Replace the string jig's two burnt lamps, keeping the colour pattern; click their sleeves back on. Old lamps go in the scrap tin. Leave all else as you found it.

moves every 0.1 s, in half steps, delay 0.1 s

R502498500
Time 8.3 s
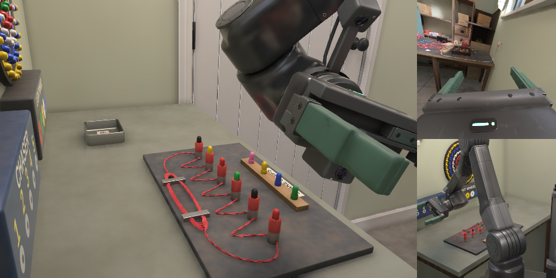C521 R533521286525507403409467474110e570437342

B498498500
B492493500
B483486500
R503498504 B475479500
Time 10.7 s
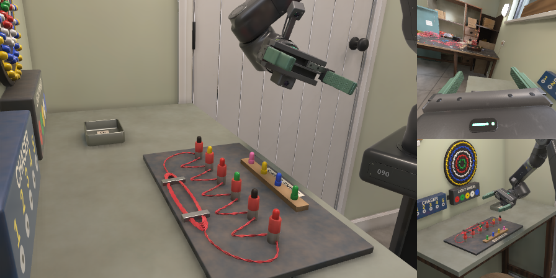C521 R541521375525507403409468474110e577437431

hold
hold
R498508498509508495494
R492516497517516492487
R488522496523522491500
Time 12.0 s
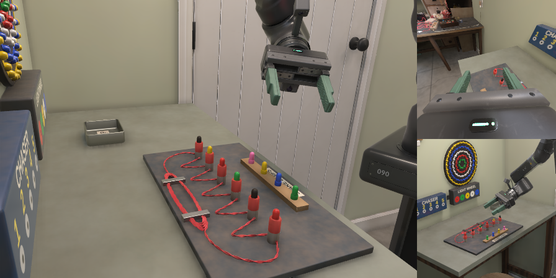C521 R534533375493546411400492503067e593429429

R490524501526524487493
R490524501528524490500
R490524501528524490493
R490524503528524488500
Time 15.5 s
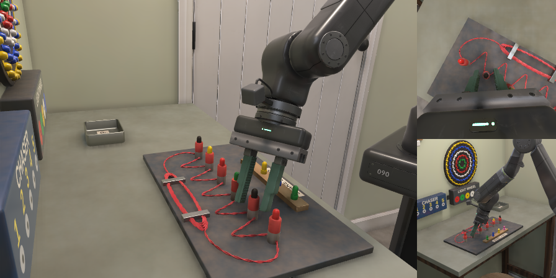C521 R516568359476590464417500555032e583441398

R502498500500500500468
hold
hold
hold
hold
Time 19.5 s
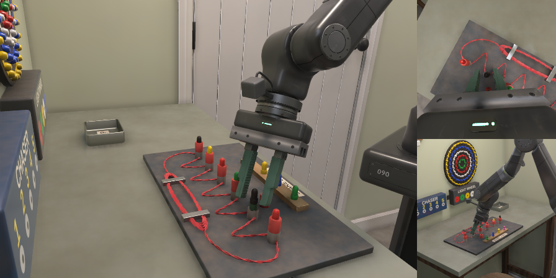C521 R515566359477591465417500555030e584439399

R502498500500502500470
hold
R502500500500500500500
R502500502
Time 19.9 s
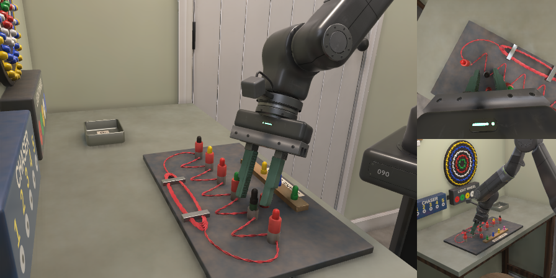C521 R516566359476591465417500556030e584440399

hold
hold
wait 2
R502488502
R502474502
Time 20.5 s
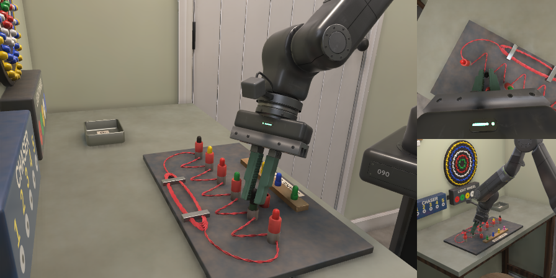C521 R516566359476591465417500556011e584439399

R499452504
R493444509
R469444532500508500500
R446452557500514502500
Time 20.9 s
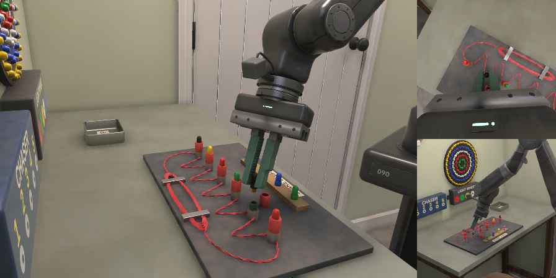C521 R514556361476591465417500556011e589435404

R431472575498518502500
R422490582498520502500
R420500584500520502500
R422500584500520502500
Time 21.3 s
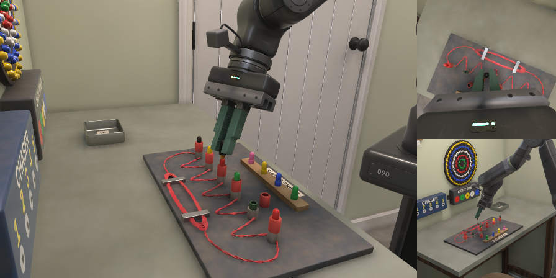C521 R499552377471590467426500567011e582437411

R422498586500522502500
R422498586499522504500
R422498584499520504500
R422498584500520502500
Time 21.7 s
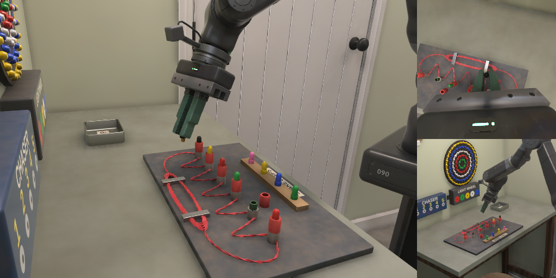C521 R482552395465589472437500578011e573441417

R422498584500520502500
R424498585499520504500
R424496585499520504500
R422496584500520502500
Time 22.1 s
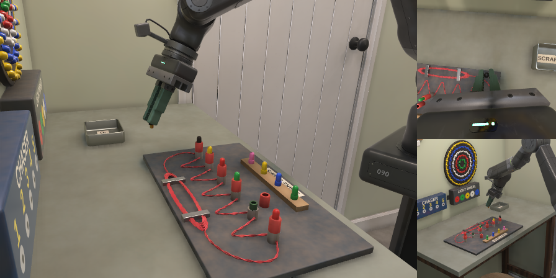C521 R465552413460589476449500586011e564448424

R422498584500520502500
R424500585500522502500
R424498585499522504500
R424500583499520504500
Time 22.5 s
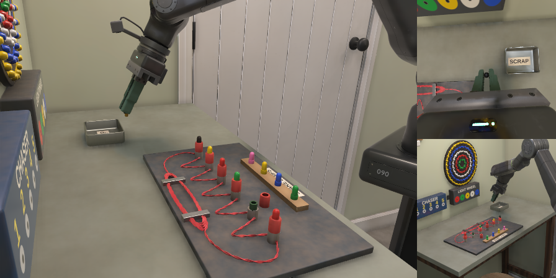C521 R447552432456588483463500593011e553457431

R433512576500516502500
R447526562500514502500
R469530534500510502500
R490526511
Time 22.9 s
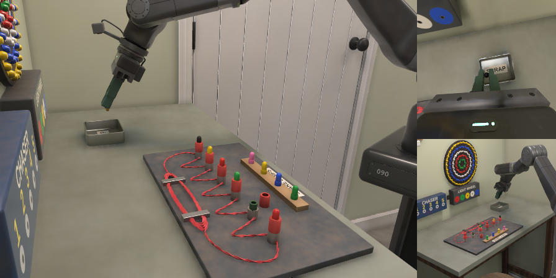C521 R434556446454588487474500597011e545469436

R502514500
R504504501
hold
hold
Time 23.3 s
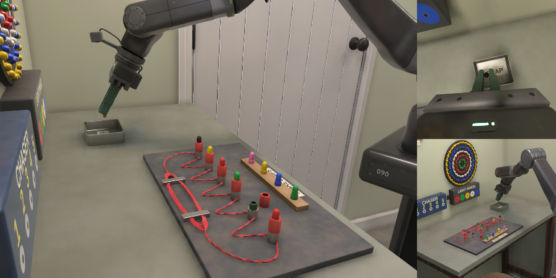C521 R433559447453588488475500597011e544469436

R506510501
R512526502
R512546502
R510556499
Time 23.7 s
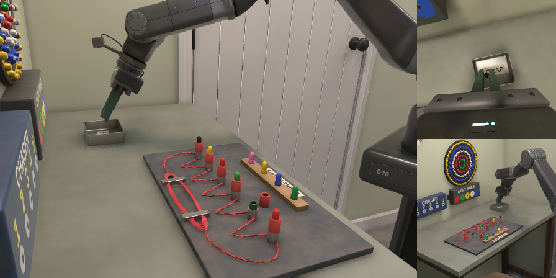C521 R435565447453588488475500597011e543471436

R506550499
R504532501500500500513
R504514501
hold
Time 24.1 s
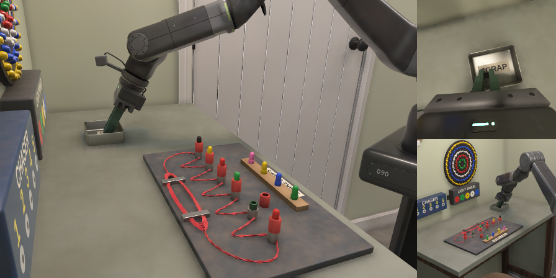C521 R435573447454588488475500597011e541474436

hold
hold
hold
hold
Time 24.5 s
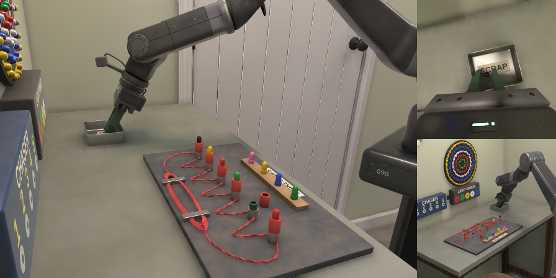C521 R435573447454588488475500597024e541474436

hold
hold
hold
R502496500
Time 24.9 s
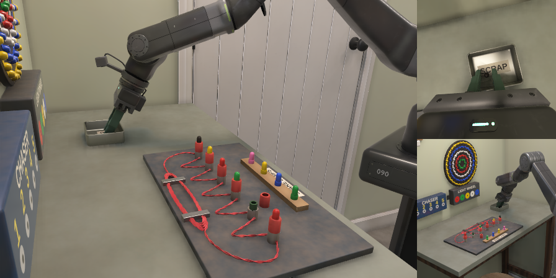C521 R435573447454588488475500597024e541474436

hold
hold
hold
R502484500
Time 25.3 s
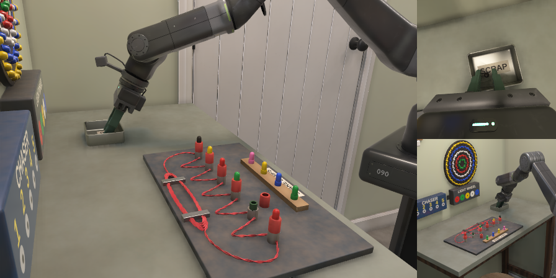C521 R435573447454588488475500597024e541474436

R502468500
R506440499
R513422494500498500500
R539422479500492500500
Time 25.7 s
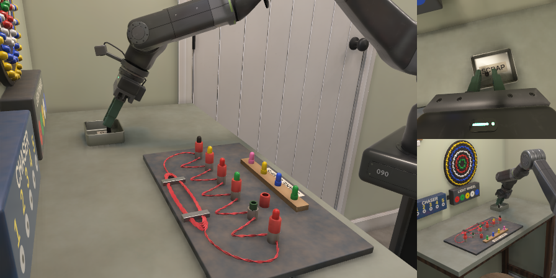C521 R436562447453588488474500597024e545468436

R570442463500486500500
R591466452500482498500
R600488447502480498500
R602498447502480498500
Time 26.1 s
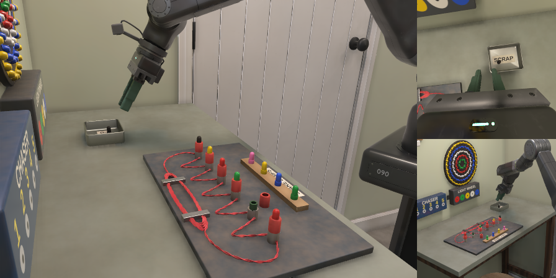C521 R453554437456588483463499593024e557453433

R602500447500480498500
R602498447501480496500
R604498447501480496500
R602498445500480498500
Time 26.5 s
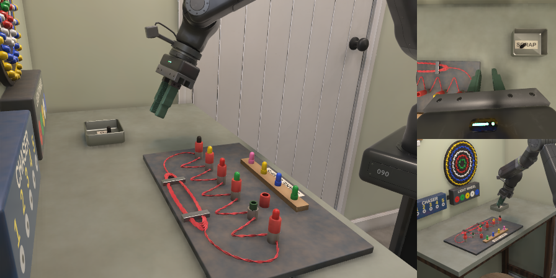C521 R474554426460589477449499586024e570442429

R602498445500480498500
R602498445501480496500
R604498447503480496500
R604500447502480498500
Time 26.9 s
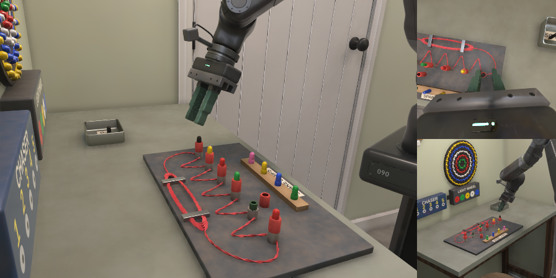C521 R496554414465590473437499578024e582434426

R602500447500480498500
R602498447500480498500
R602500447501480496500
R591508452501482496500
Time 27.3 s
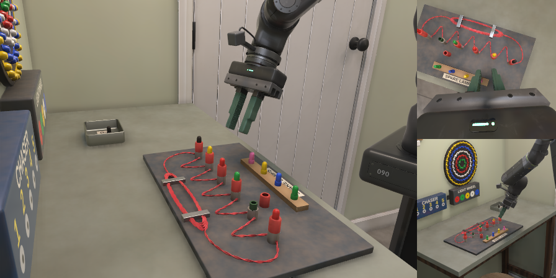C521 R517554403470590469427499568024e594429423

R576520462500486498500
R545526478
R517526490500496500500
R502518498
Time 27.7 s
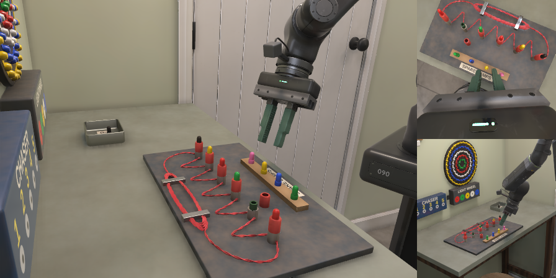C521 R528559397473590467422499563024e596428420

hold
hold
R502498500
R502500500
R499510496
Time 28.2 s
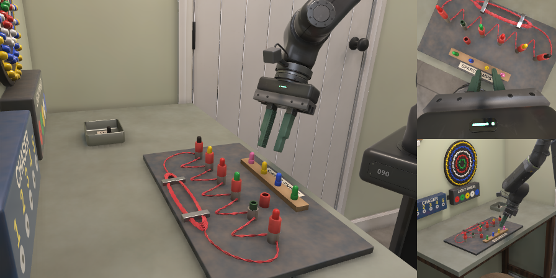C521 R528560398473590467422500563024e595429420

R495522493
R491534489
R490540487
R493536489
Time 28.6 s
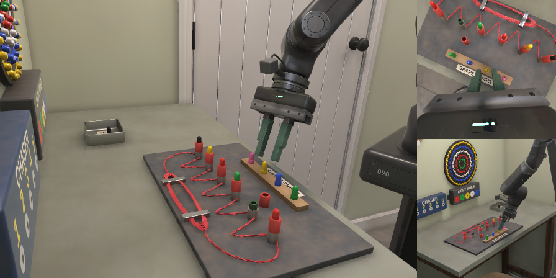C521 R526567395473591467422500562024e588432417

R495526493
R499512496
hold
hold
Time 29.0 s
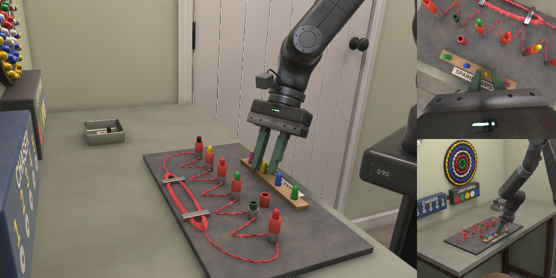C521 R525570394473590467422500562024e585434416

R502498502500500500476
hold
R502498500
hold
hold
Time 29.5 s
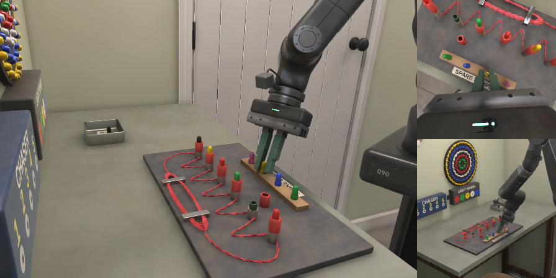C521 R525570394473591467422500562011e585434416

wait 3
R502490500
R502478500
R501462496
R500448488
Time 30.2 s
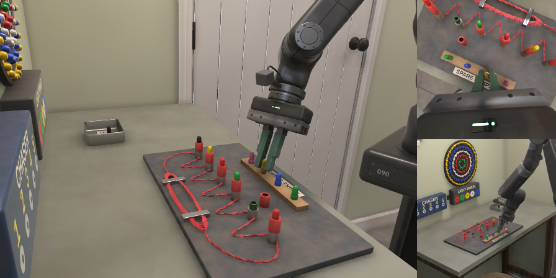C521 R525567394473591467422500563011e588432417

R493444463500498500500
R486452436500496500500
R479472414500494500500
R475490404500492500500
